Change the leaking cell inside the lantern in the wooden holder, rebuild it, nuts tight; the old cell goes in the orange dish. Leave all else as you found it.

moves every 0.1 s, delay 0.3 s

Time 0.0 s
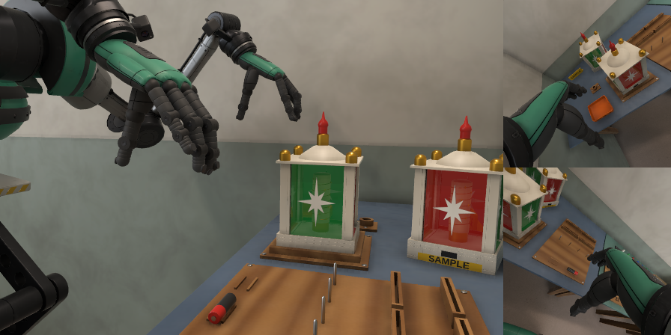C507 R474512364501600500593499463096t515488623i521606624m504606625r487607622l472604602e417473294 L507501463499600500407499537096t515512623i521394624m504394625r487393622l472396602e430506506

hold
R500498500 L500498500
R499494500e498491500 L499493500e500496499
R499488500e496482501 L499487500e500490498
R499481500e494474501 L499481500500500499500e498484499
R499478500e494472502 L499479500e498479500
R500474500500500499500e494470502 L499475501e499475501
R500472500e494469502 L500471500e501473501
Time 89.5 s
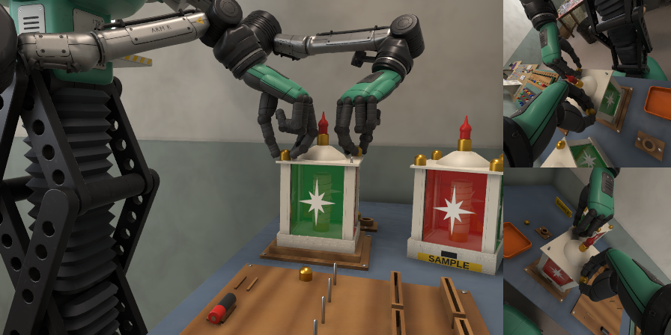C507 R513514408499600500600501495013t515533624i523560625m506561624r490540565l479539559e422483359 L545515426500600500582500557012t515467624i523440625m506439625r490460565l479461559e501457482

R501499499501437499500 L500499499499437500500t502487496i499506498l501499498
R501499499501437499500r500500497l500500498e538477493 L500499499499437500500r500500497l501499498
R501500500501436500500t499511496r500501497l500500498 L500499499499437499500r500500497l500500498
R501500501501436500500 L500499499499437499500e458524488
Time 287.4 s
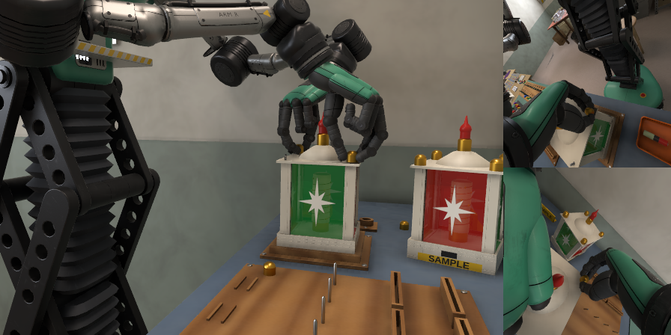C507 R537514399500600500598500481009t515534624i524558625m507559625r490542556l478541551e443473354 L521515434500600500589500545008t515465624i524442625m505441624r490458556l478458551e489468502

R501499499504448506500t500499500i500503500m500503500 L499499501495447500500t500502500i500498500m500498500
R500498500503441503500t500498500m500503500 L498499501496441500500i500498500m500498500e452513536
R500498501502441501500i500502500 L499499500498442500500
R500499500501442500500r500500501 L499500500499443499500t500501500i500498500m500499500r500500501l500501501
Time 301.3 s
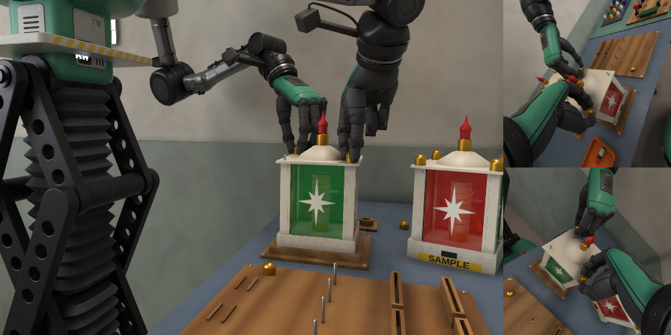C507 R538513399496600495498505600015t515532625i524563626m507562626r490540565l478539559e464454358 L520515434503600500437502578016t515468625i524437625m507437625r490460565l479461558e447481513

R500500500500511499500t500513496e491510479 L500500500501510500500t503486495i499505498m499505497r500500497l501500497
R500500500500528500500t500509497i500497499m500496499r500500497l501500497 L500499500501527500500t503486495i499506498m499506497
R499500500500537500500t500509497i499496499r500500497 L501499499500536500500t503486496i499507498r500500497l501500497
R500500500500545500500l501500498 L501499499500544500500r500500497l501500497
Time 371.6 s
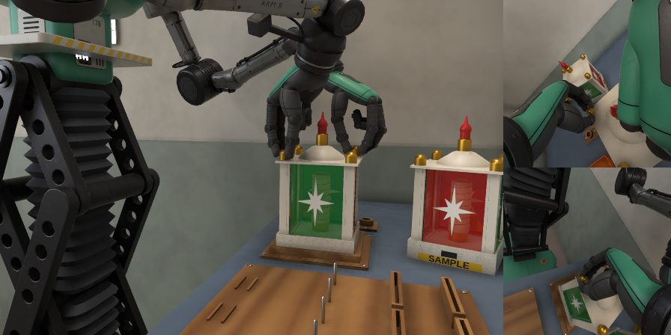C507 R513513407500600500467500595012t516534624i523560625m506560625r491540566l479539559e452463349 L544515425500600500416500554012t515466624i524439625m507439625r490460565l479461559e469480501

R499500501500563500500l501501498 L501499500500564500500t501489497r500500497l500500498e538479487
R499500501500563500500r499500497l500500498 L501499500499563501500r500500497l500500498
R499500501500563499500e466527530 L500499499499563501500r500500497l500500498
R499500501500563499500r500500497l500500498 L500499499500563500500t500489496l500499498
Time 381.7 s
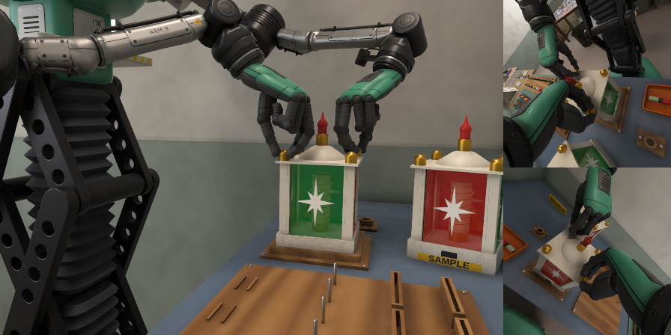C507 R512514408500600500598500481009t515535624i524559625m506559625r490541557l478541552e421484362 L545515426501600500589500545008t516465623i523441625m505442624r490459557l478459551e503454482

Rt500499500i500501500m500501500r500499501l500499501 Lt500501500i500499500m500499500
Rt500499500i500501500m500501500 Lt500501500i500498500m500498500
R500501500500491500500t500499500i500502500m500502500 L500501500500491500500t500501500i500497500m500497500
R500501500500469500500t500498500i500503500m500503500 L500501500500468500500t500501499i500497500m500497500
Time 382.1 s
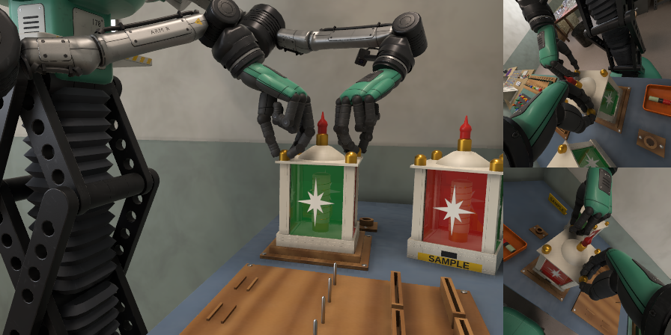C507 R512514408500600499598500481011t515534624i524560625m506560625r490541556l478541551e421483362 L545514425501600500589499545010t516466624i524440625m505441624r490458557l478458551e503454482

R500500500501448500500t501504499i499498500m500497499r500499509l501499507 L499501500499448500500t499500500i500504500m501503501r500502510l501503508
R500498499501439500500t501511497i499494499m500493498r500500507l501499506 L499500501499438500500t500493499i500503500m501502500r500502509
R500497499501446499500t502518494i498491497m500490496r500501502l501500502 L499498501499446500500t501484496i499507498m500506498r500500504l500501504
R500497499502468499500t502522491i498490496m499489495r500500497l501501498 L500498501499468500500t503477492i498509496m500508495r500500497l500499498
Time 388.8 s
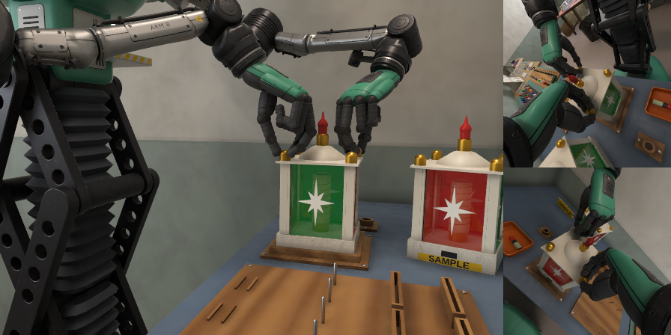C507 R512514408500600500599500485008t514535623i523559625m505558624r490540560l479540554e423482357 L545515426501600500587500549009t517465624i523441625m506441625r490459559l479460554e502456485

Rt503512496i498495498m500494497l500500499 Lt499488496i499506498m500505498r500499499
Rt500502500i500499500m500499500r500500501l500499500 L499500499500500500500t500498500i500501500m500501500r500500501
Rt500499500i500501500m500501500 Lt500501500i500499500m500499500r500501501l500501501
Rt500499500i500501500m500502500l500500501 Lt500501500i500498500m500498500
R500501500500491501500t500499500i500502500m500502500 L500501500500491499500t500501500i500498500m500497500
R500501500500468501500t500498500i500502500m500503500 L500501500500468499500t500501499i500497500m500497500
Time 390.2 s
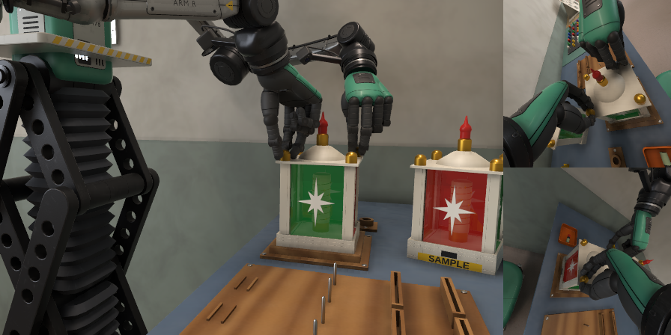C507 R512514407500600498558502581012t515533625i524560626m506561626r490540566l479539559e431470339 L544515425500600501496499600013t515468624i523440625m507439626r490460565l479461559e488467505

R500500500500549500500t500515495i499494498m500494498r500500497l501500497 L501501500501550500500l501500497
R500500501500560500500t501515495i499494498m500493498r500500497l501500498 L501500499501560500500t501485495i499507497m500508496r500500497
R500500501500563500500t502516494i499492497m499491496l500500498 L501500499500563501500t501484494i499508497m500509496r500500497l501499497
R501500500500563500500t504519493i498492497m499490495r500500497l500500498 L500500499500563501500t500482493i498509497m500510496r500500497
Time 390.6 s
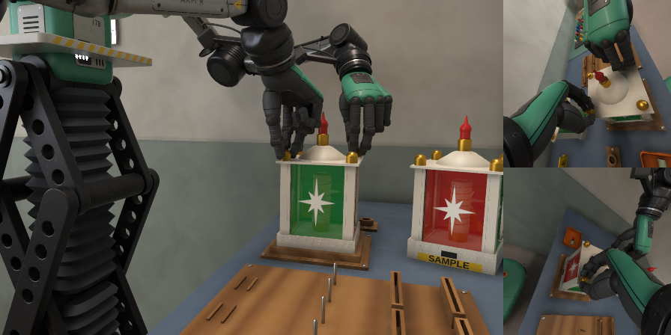C507 R512514407499600499565501576010t515535624i524559625m506561625r490540563l479540557e433468338 L544515426501600501504499600009t516465623i523442625m506440625r490459564l479461558e486467508

R501500499500556500500t506520492m499488494r500500497l500500498 L500500499501556501500r500500497l500500498
R501500499499535500500m500489495l500501498 L500500499501534500500m500508496r500500497l500500498
R500500499r500501497l500501498 L499500500501513500500t497482493l500500498
Rt508517494i499495499m500491497l500501498 Lt496485495i499509497m500506497r500499497l500499498
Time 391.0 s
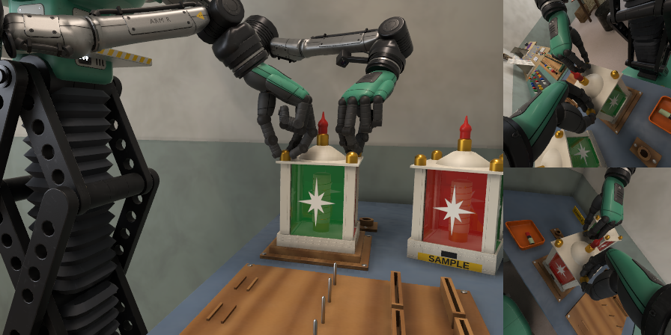C507 R512514408499600501600501501008t511536623i524557624m506561625r491540560l479540554e424479350 L545515426500600499578500562008t518465623i523442624m506442624r490459561l479460555e500458490

R500500499499500500500t509519493i498493498m499490496 Lt496482494i499510497m500507497l500499498
Rr499501499l500501499 Lt495482493
R500501499t509520492 Lr499499499l500499499
Rt506513496i499495498m500494497 Lt496488496i498506498m500505498
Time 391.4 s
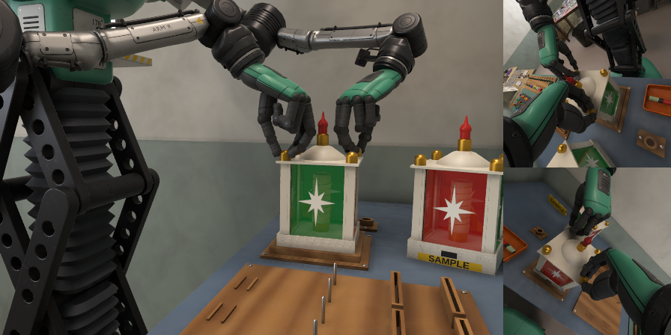C507 R512514408500600500598500480008t511536623i524557625m506560625r491541557l479541552e423482359 L545515426500600500589500545008t519465623i524442625m506442624r490459558l479460552e504454482

Rt501503499i500499499m500499499r501500500 Lt500497499i500501499m500501499r500500501
Rt500499500i500501500m500501500l500499500 Lt500501500i500499500m500499500r501501501l500501501
Rt500499500i500502500m500502500 Lt500501500i500498500m500498500
R500501499500493501500t501498500i500502500m500502500 L500501499500493500500t500502500i500498500m500498500
R500501499500471501500t501498500i500502500m500503500 L500501499500471500500t500502500i500497500m500497500
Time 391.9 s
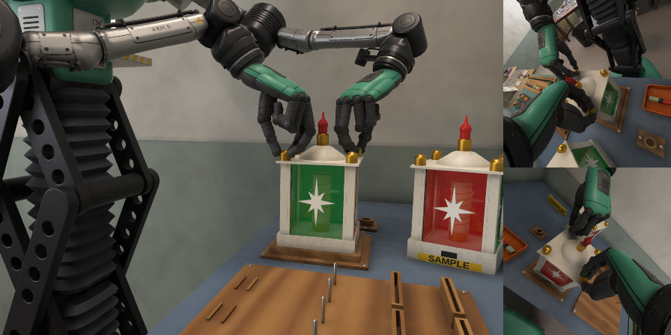C507 R512514408501600500598499480008t511536623i524557625m506560624r490541556l478542551e423482359 L545515426500600500589500545009t519466624i524442625m506442625r490458557l478459551e504454482

R499501500500449500500t504499501i499502501m501497501r499499510l501498508 L500500500499450500500t496501501i500503501m500499501r499501509l501501508
R499499500500438499500t504499501m501497501 L499499501499439500500t496494499i499502500m500502500r499501508l501501507
R500498500501444499500i500501500m500496500 L499498501499444500500t498485496i499507498m500507498r499500504l501500503
R500498499501466500500t502506499i500497499m500498499r500500502 L499498501499465500500t501478492i498509496m500510495r500500497l500500498
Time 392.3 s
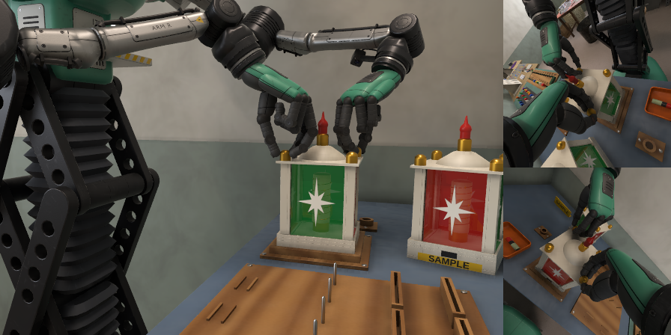C507 R513514408499600500600501496014t511533624i524560625m506563625r491541557l478541551e424481355 L545515425500600501581499559015t520469624i524439625m506439625r491459557l478460552e502456486

R500499500501494500500t502515496i499493498m500495497r500500497l500501498 L500499500499494499500r500500497l501500497
R499500501501526501500t502520493i498491497m500493496 L500499499500527499500t504480493i498510497m499512495r500500497l501500498
R499500501501550500500m499492496r500500497l501500497 L500500499500551500500i498510496r500500497l501499498
R500500501500561500500t503520492i498491497m499491496r500500497l501501498 L500500499501561501500l500500498
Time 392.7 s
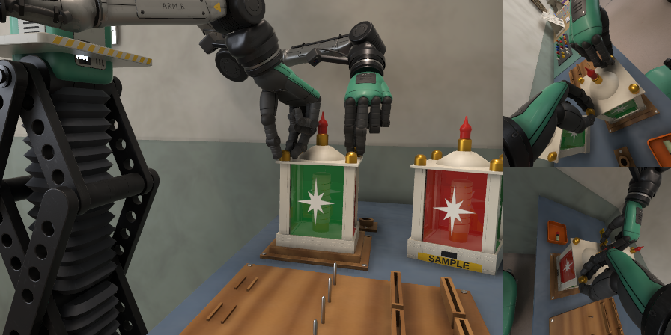C507 R513514407500600499579501561013t515532624i524561625m506560625r490540566l479539559e429471340 L544515426500600501524499597010t514465624i524442625m506440625r490460563l479461557e491465503

R501500500500557500500t506519493m499490495r500500497l501501498 L500500499501556501500m500508496r500499497l500500498
R501499500500535500500t508518493r500500497l500500498 L500499500500534501500
R500500500499514499500t510518493r500500497l500500498 L499499501500514500500t495480492i498511496m501505497r500499498l500499498
Rt512519493i499492497m500493497l500500498 L499500501
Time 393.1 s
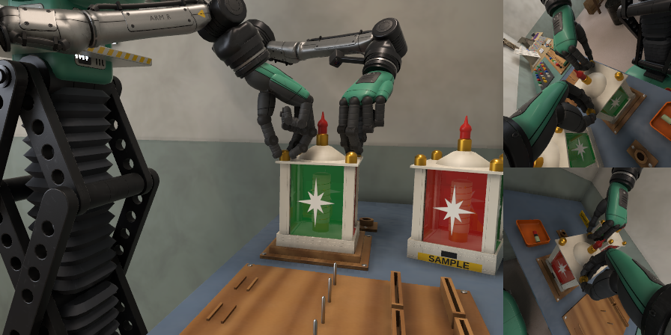C507 R512514408499600500599501512008t511536623i523559625m506560625r490540562l479540556e424479350 L545515425501600500571499570008t519465624i523442625m505443624r490460560l479460554e500458490

Rr500501497l500501498 Lt493481493r500499498
Rt508512496i499494498m500496499r500500499l500500499
Rt501503500i499499500m500499500r500500501l500500501 Lt492481492r499499499l500499499
Rt499499500i499501500m500501500
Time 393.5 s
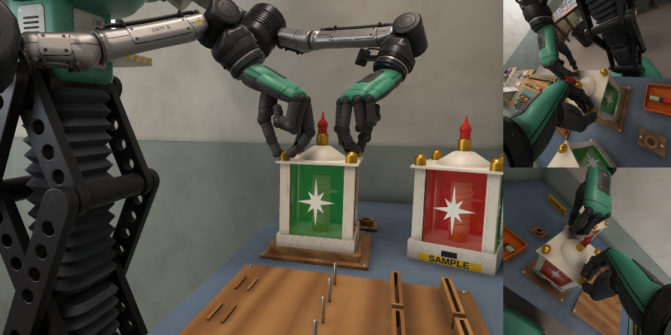C507 R512514407500600500598500480007t509536623i524559625m505557623r490540559l479540553e423482359 L545515425501600500589499545007t521464624i523440625m506444624r490459557l479460552e504454482

Rt500499500i499502500m500502500
R500500500500493501500t501498500m500502500 Lt492481492r500499500
R500500500500471501500t501498500i500502500m500503500e503489471
R500500500500449500500t507504500i500499500m501501501r500500507l500499506
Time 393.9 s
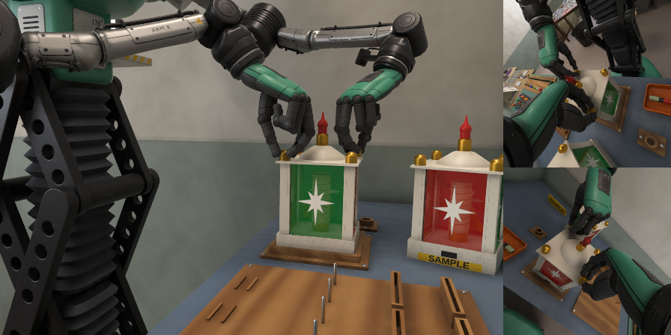C507 R513514408500600500598500481009t508535623i524560625m506558624r490540559l479540553e423482359 L545515425501600500589499545007t521464624i523440625m506443624r490458556l478459551e504454482

R499499499501439499500t507511498i500496499m501498500r500500504l500499504 Lt491481492
R500498499501445499500t506518495i499493498m500494498r499501500l500500501
R501498500501466499500t503522492i498490497m499491496r500500497l501501498
R501498501501494500500r500500497l501501498
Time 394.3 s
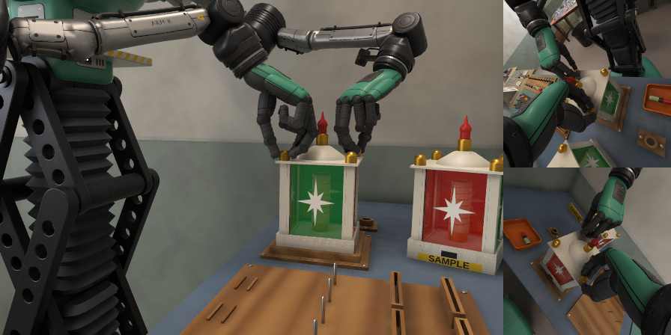C507 R512514408499600499599501517013t510533624i523562625m506561624r491540561l479540555e425478349 L545515425501600500589499545008t520464624i523440625m506443624r490458556l478459551e504454482

R500498502501527500500t499520492i498489496m500493497r500500497l501501498
R500499502501550500500l500500498
R500499501500562500500t500520492r500501497l500500498
R501499500500557500500i499491497m500491496l500500498
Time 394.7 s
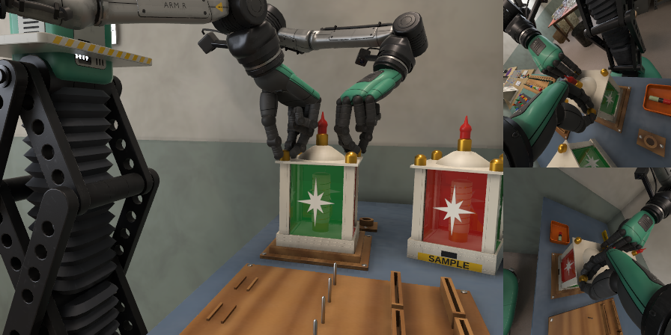C507 R512514407500600499579501561009t515536624i523561625m505558623r490540561l479540556e429471339 L545515425501600500589499545008t517465624i524440625m506443624r490457556l478459551e504454482

R501498499499536499500
Rt508518494i499493498r499501498l500501498
hold
hold
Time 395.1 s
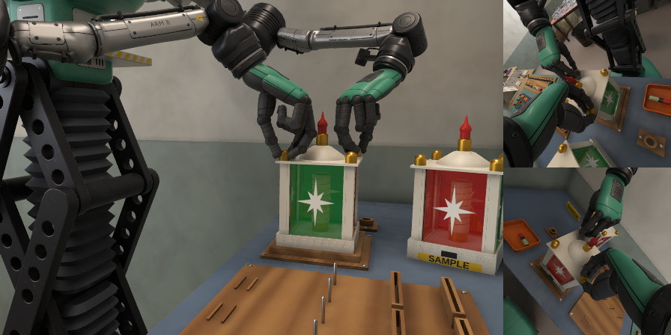C507 R512514408499600500600501493007t507537623i523559624m506560624r490541558l479541553e424481355 L545515425501600500589499545008t516465624i524440625m506443624r490457556l478459551e504454482

Rt506512496i499496498m500493497r500501500 Lt497488496i499508498m500504499
Rt501503499i499499499m500498499r500500501 L499501500t499497499i500502499m500501499
Rt500499500i500501500m500501500l500500501 Lt500501500i500499500m500499500
Rt500499500i500501500m500502500 Lt500501500i500498500m500498500
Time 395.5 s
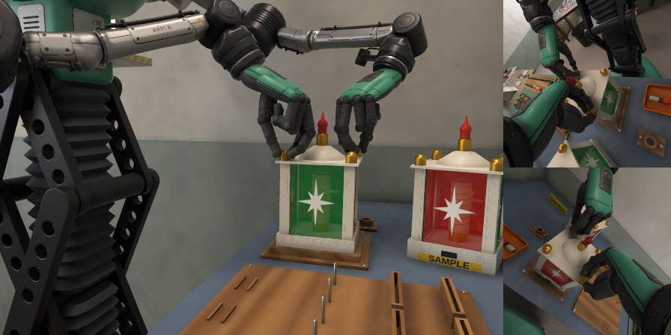C507 R512514408500600500598500481006t507538623i524558625m506560624r490542556l478542551e423482359 L545515425501600500589499545008t515464624i524440625m506442624r490457556l478459551e504454482

Rt500498500i500502500m500502500 Lt499501500i500498500m500497500
Rt500498500i500502500m500503500 L499500500t499502500i500497500m500497500
R500495500t502493500i500506500m500505500r500499502l501499502 L500495500t499506500i500495500m500493501r500501502l500501501
R500489500t505493501i500506501r500500503l501498503 L500489500t500506500r500501504l501503503
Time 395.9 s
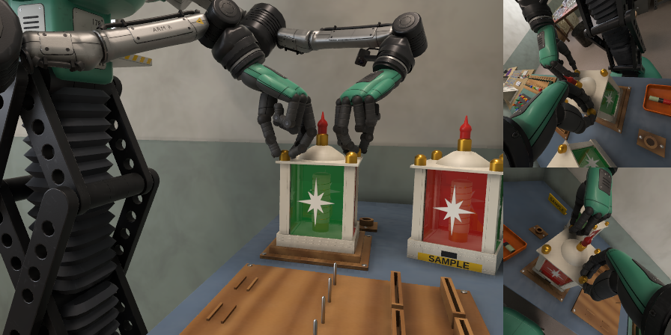C507 R512514408500600499598500481011t507535623i525560625m507562624r490542557l478542552e423482359 L545515425501600500589499545012t516467624i524439625m506441624r490457556l478459551e504454482

R500480500t506494502i499504501m500503501r500499503l501498505 L500479501i500497500l501502505
R500473497500498500500t505496501i499503501m500502501e508496495 L500472504i500498500m500498500r500501506
R500465483500492500500t504492501i499507500m500507501r500500502l500499504e507492481 L501463517t500506500i500493500m500493500l500500502
R501460467500485500500t502487500i500512500m500512500r500500502l500500502e504486466 L502459530t500512500i500488500m500488500r500501505l500500502e504489532
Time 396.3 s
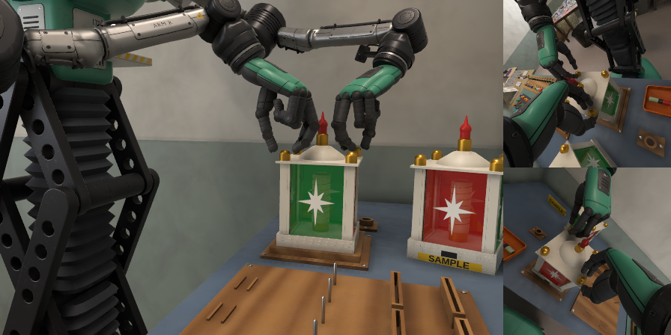C507 R512511407500600499598500481023t510529623i524566625m507567624r490541559l478540554e424482359 L545512425501600500589499545024t515473624i524434625m506434625r490459559l479461553e504454482

R501458455499480501500t501483500i500516500m500516500r500500502l500500502 L502465532t500516500i500484500m500484500r500500502e504486534
R501458453499478501500t501482500i500517500m500517500r500500502l501500501 L501475524t500518500i500483500m500483500r500500502l501500502e504485526
R501466461499481500500i500512500r500500502 L500487513t500513500i500488500m500487500e502491514
R501477473500487500500r500500502 Ll500500502
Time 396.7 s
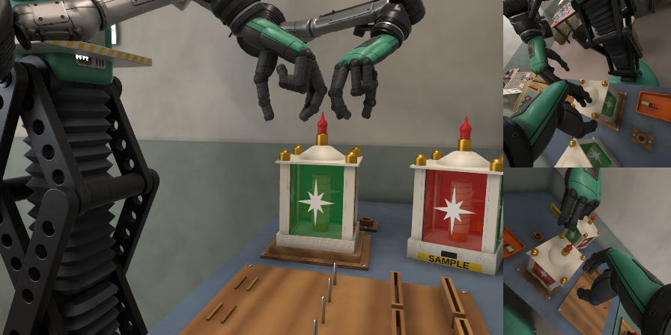C507 R513497399500600499600500495043t514518625i524576626m507576625r490541562l478539559e426479352 L545497434501600500589499545042t515481624i524424626m506425625r490460565l478461557e505451491

R500489486500493500500r500500502
hold
R500499500
hold
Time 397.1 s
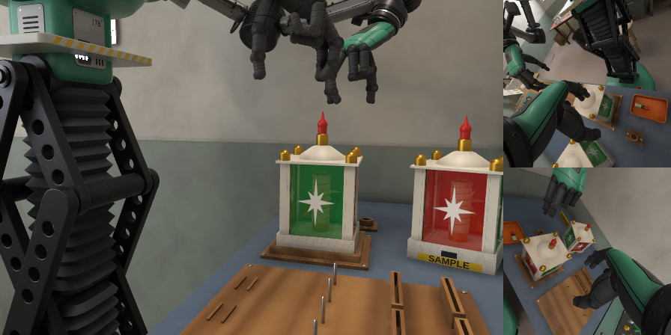C507 R512484385500600498598500518072t515503625i524590626m507590626r490541565l479539559e425471338 L546492438501600500589499545072t515497624i524410626m506409625r490460566l479461559e506447498

hold
hold
R500501500 L500500499
hold
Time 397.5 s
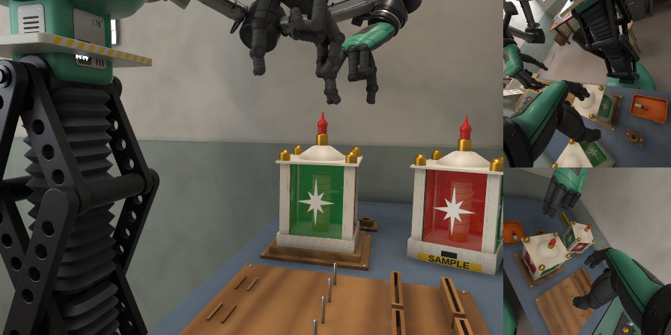C507 R513484384500600498598500519073t515503625i524590626m507590626r490541566l479539559e425470336 L546492438501600500589499545072t515497624i524410626m506409625r490460566l478461559e506447498

R499501501
hold
hold
L500500500
hold
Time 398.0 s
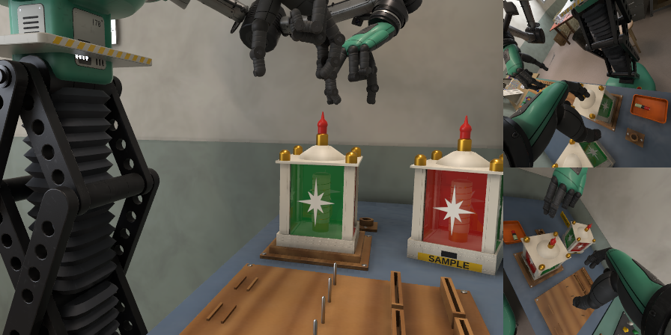C507 R512484384500600498598500519073t515503625i524590626m507590626r490541566l479539559e425471337 L546493438501600500589499545072t515497624i524410626m506409625r490460566l478461559e506447498

hold
hold
hold
hold
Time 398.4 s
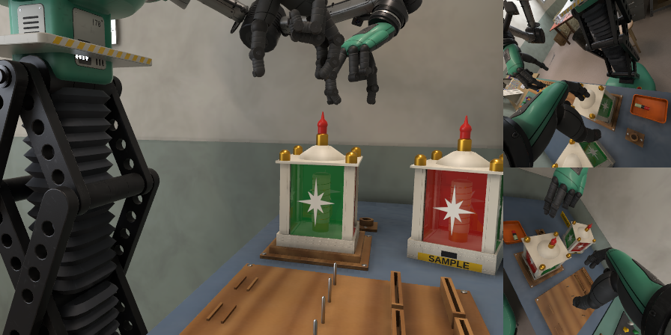C507 R512484385500600498598500519073t515503625i524590626m507590626r490541566l479539559e425471337 L546493438501600500589499545072t515497624i524410626m506409625r490460566l478461559e506447497

hold
hold
hold
hold
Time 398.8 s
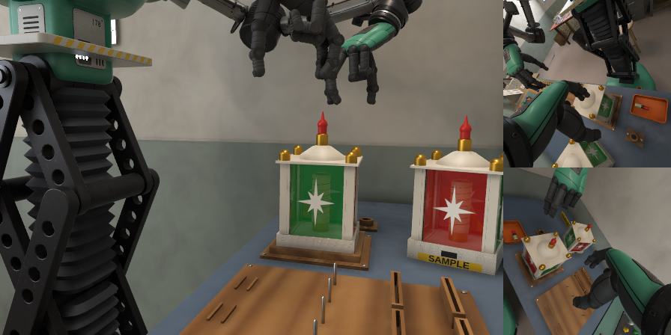C507 R512484385500600498598500519073t515503625i524590626m507590626r490541566l479539559e425471337 L546493438501600500589499545072t515497624i524410626m506409625r490460566l478461559e506447497

done
